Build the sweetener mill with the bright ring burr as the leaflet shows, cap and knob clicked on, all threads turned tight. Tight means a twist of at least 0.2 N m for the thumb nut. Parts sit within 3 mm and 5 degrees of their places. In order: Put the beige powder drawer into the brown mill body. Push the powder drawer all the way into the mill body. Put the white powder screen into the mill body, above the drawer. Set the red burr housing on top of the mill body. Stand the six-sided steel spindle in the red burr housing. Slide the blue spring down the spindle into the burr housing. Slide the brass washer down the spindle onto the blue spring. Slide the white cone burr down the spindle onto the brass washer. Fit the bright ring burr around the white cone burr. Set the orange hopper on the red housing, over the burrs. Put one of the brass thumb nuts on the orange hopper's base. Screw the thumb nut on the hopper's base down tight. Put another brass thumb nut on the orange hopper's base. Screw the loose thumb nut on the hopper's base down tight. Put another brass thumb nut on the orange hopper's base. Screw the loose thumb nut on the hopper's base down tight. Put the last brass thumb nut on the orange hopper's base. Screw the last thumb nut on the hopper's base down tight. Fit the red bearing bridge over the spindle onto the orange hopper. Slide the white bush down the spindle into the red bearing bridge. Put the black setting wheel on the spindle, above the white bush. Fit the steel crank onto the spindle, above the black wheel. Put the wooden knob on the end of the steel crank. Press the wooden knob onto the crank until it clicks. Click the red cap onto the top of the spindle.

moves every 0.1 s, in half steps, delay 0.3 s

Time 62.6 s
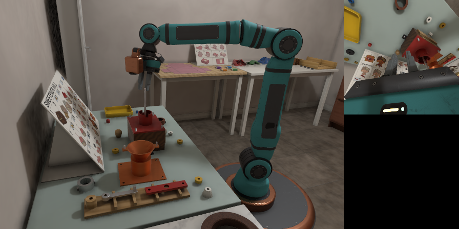C523 R472582501487596477587500450024

R481576610481524515500
R482576613483524518500
R481576613484524518500
R481574609485524519500
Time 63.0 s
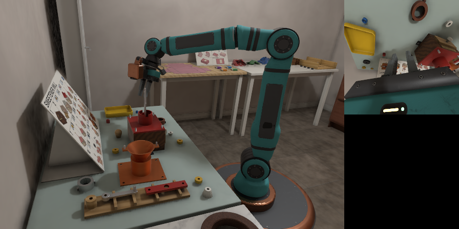C523 R468596521475591467579499438024

R481570600485522517500
R481560574490516513500
R485548543495510509500
R488530516498506506500
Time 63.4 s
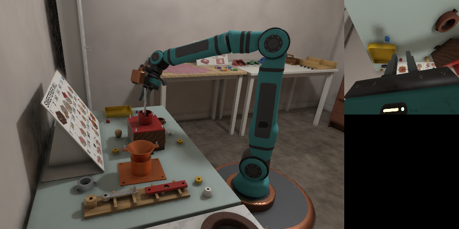C523 R465610541460584462569500428024

hold
hold
hold
hold
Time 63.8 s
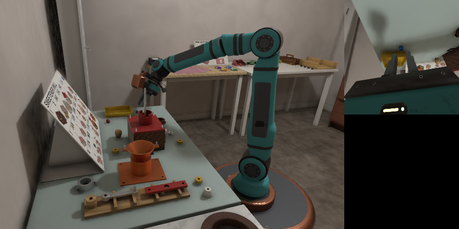C523 R462618549454580461564500423024

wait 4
R495512491
R486528483501500498500
R481538479
R481534482
R489520488
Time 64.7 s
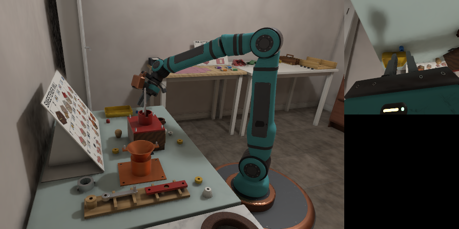C523 R461618549453580462564500423024

hold
hold
hold
R501498498500500500482
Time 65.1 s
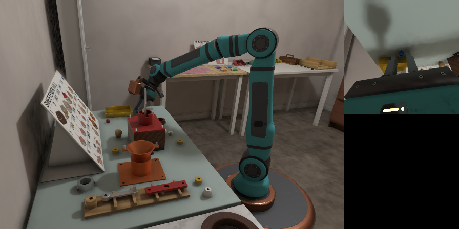C523 R458625545454580462564500423024

hold
hold
R503496500
hold
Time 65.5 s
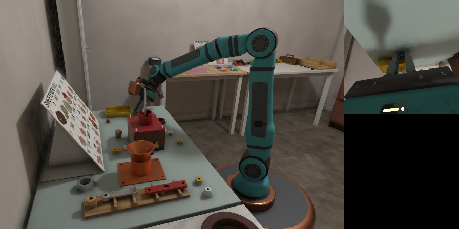C523 R458625545454580462564500423014

hold
R509484505
R516470508
R521456499
R523450482
R524438450
R527428421
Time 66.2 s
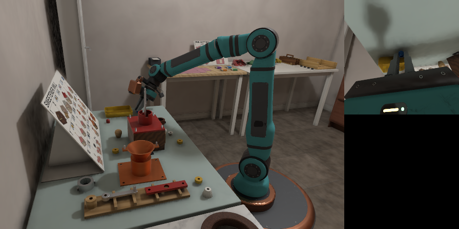C523 R459623546454580462564500423014

R531416401
R533412392
R531410391499500502500
R529410389
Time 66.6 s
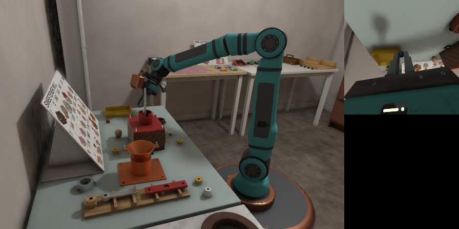C523 R462614539454580462564500423014

R529410389
R532412389
R532412389
R532410389
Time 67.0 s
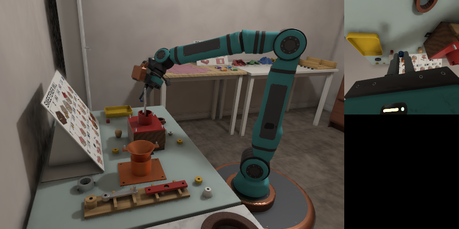C523 R468598520454580463563501423014

R531410390
R530410390
R529412389
R529416392497502500500
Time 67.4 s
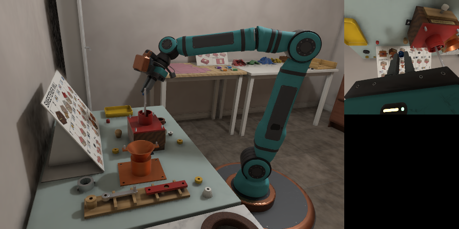C523 R473583500454580463563501423014

R526430405
R522452422
R516482449
R509506469
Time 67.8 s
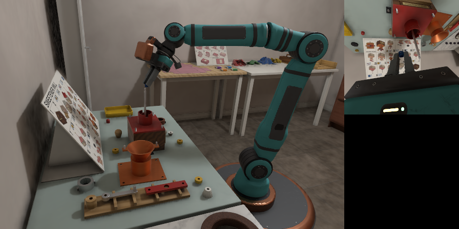C523 R478567480454580463563501422014

hold
R503506497
hold
hold
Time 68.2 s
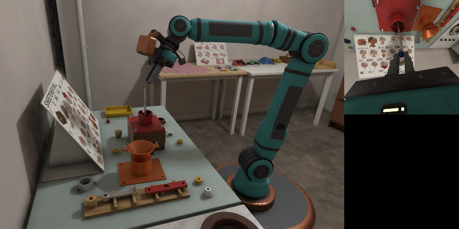C523 R481562469453580462563500422014

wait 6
R489500491
R477502484503500500500
R477502484
hold
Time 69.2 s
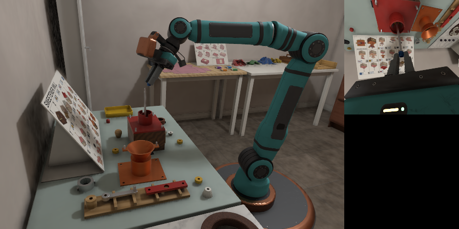C523 R481564469453580462563500422014

hold
R504496501499500502500
hold
hold
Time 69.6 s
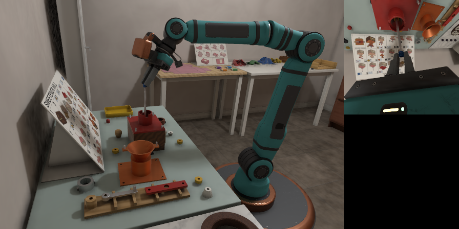C523 R477564466454581463563501422014

hold
R500502500
R500508500
R500512500498500499500
R502512501
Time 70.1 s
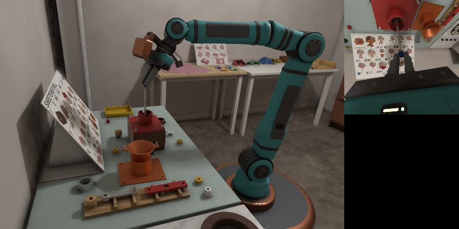C523 R477564466453580463563501422014

R502512501
R503512500
R503510500
R503506500
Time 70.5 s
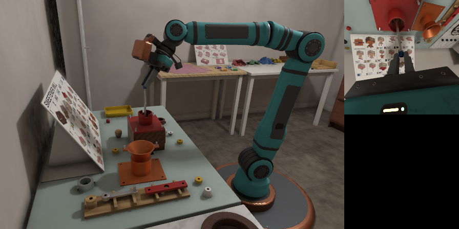C523 R477566466454580462563500422014

hold
hold
hold
R503514503
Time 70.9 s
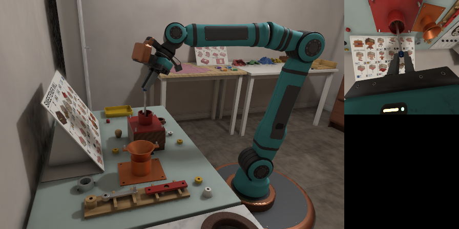C523 R477568466454580462563500422014

R503530503
R502548501
R503554500
R503558500
R503560500
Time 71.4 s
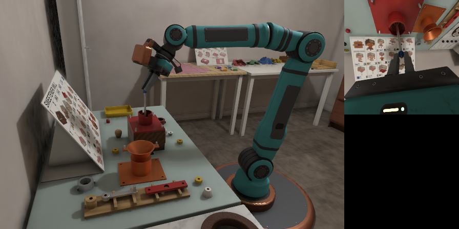C523 R477571466454580462563500422014

R502560501
R502558501
R503552503
R504542501
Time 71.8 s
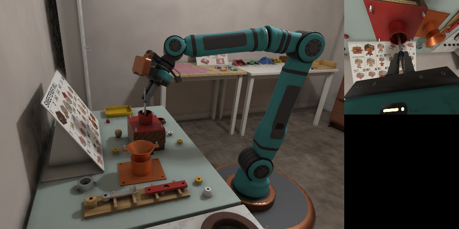C523 R477583466454580462563500422014

R503526500
R503510500
hold
hold
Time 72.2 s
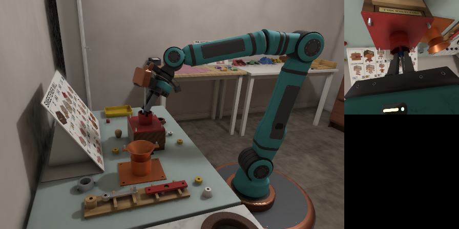C523 R477591466454580462563500422014

R502498501
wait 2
R503500500
R503502500
hold
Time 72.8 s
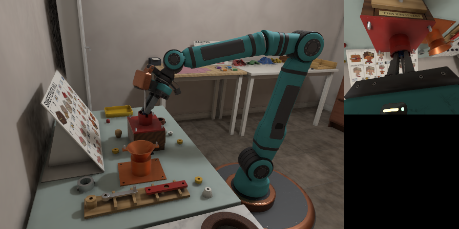C523 R477593466454580462563500422014

R502500501
hold
hold
R502498501499500502510
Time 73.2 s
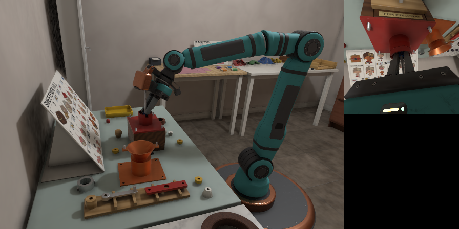C523 R477594466454580462563500422014

R503498500499500502505
hold
hold
R506488505
R517472514
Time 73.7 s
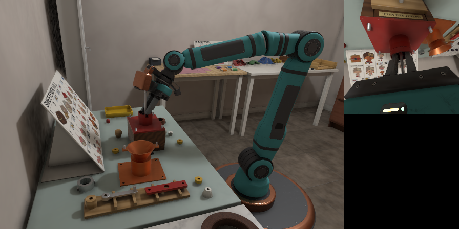C523 R477594466453580462563499422019

R528452523
R536438532
R525442539
R505458548
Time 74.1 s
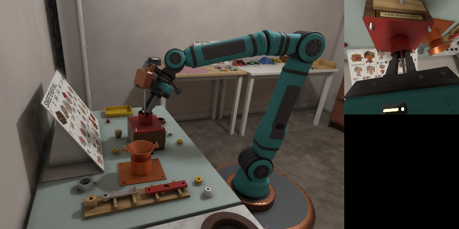C523 R479591468453580462563500422019

R469484555500500500500
R428508563499500502500
R399520567497500503506
R385526572
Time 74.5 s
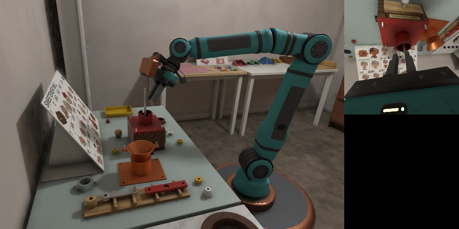C523 R482582475453580462563500422019

R380528572499500504507
R378528571498500506500
R378528571498500506506
R378528570496500505500
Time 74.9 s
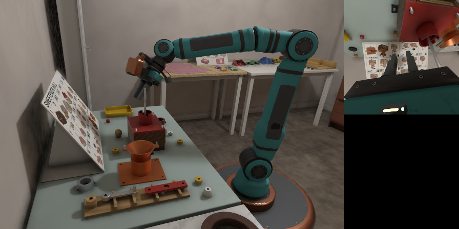C523 R464586487452579461563499422032

R378528570
R378528570497500503500
R378528570498500506500
R379528569
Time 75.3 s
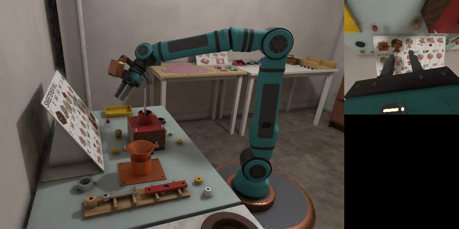C523 R442591499451577459563499423038

R377530567498500506500
R376532561
R374540549498500506500
R374550533
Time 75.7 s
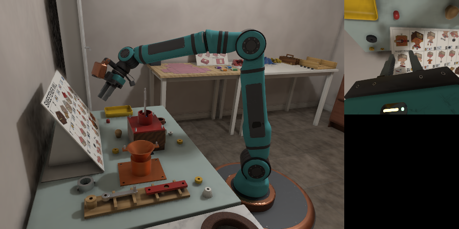C523 R417598514449575457564499423038

R376558511498500506500
R379560492
R388552469496500505500
R397542445
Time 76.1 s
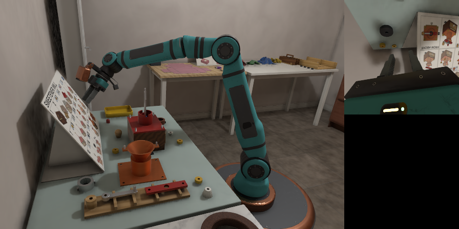C523 R396605520448573456564500423038

R419534437496500505500
R447530448
R475524471
R493512486
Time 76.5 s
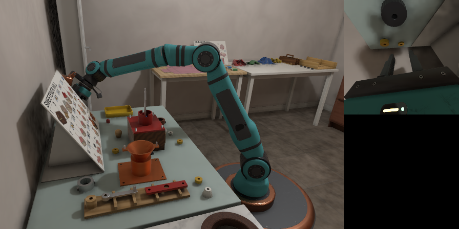C523 R376615515447572455564499423038

R500502494
hold
hold
hold
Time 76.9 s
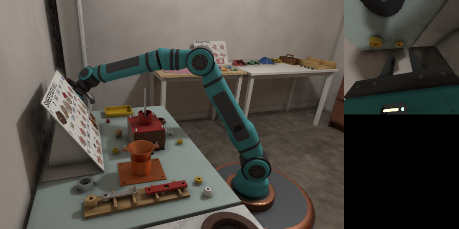C523 R371619509446571454564499423038

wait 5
R503510503502500501500
R503524503
R503532503
R503530500
R503518500
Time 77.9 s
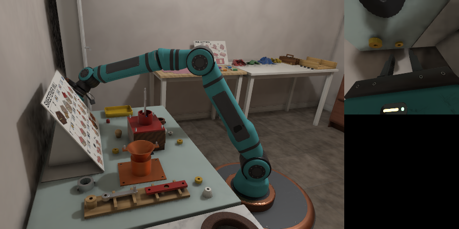C523 R371620510446571455564500423038

hold
hold
hold
R503496500500500500473
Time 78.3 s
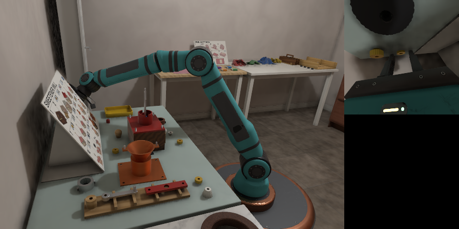C523 R371626510446571455564500423038

hold
hold
hold
hold
hold
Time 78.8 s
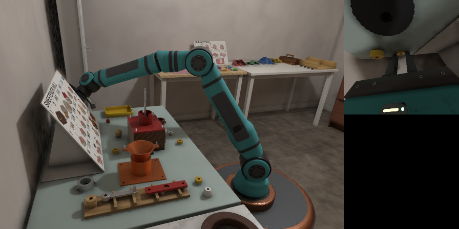C523 R371626510446571455564500423021

hold
hold
hold
R503494500
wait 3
R506476500
R512454505
R533428517
R556414529
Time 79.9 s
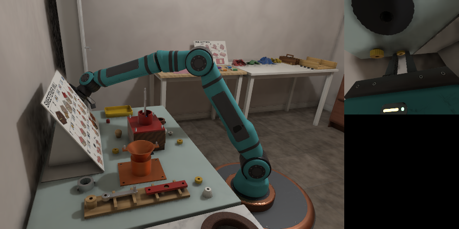C523 R371626510446571455564500423021

R578402537
R594398537500502500500
R608404520
R619412498
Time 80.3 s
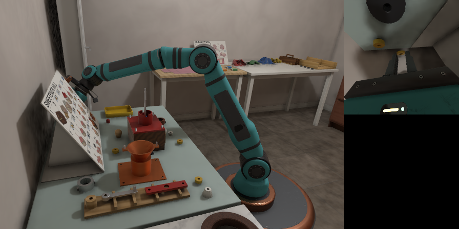C523 R375616513446571455564500423021

R626422479
R629428472
R630430467
R631430463
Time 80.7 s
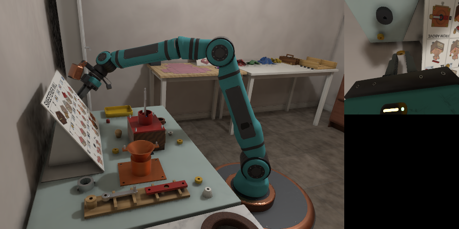C523 R393599517445570455563500423021

R631430463
R631430463
R631430463
R629432459500500500500
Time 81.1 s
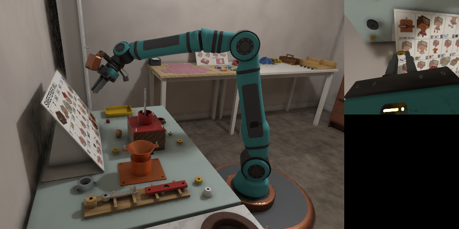C523 R416587511445571455563500423021

R625440442
R618450426
R612460410501502498500
R608464402
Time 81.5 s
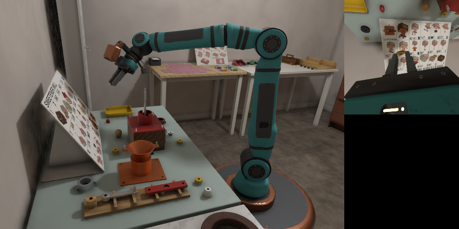C523 R439575504445570455563500423021

R607466396
R605468397
R596472405
R582478419
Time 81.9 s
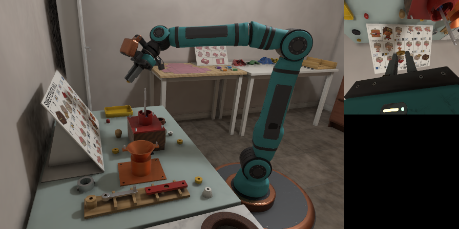C523 R459567490444571457562501422021

R558494444
R536508467
R516512487
hold
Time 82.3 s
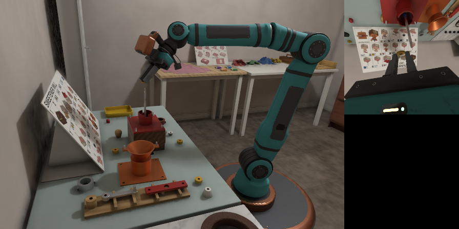C523 R476562473444571457562501422021

hold
hold
hold
hold
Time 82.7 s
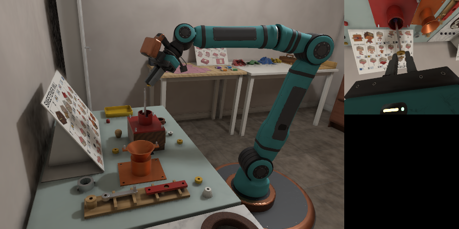C523 R481564468445571456562501422021

R502498501
R502500501
hold
hold
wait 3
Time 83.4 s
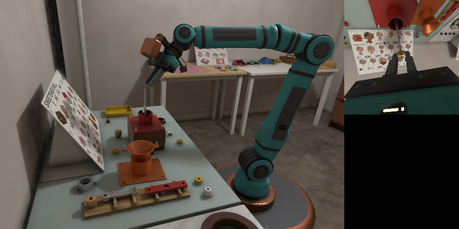C523 R481564468445571456562501422021

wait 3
R494498495
R485498490
R480500487
R480500487498500499500
hold
R494498498
hold
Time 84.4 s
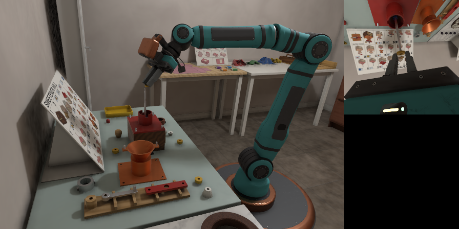C523 R478564467445571456562501422021

hold
hold
R503500500
R503504500502500501500
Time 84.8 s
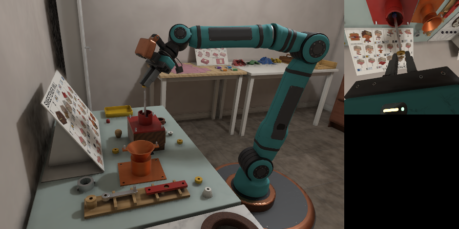C523 R476565466445571456562500422021

R503508500
R503512500
R500512500
R502512501501500498500
R502512501
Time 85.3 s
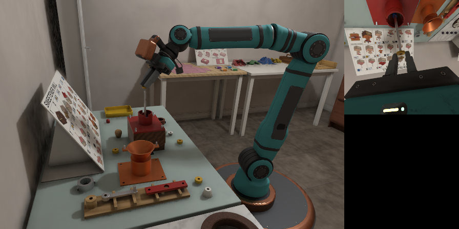C523 R477566466445571456562500422021

R503510500
R503506500
hold
hold
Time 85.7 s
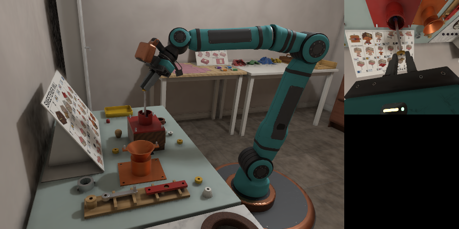C523 R476568466445572457562500422021

hold
R502514501
R502534501
R502552501
R503560503
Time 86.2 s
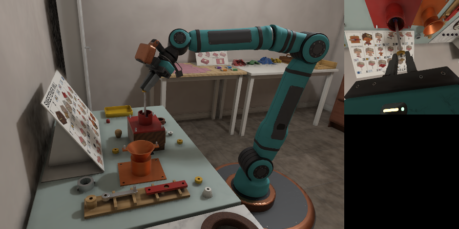C523 R477569466445572457562500422021

R504562501
R504562501
R503558503
R502548501
